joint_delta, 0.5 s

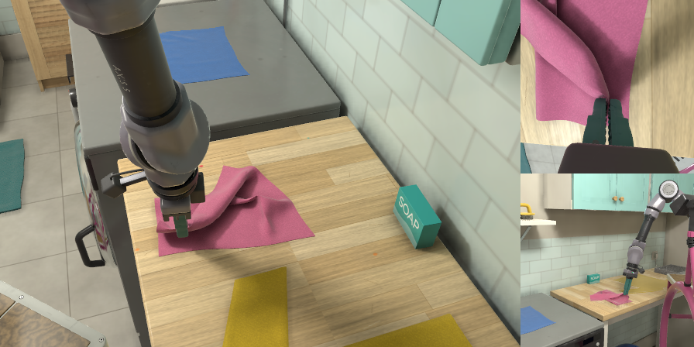R joints -69 44 16 119 -11 10 52, 253 435 893, -14 20 -97, 55 -80 -24, 3. Camera 600 5 1514, -32 66 -68, 89 45 2

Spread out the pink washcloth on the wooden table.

R507507502506503483500503
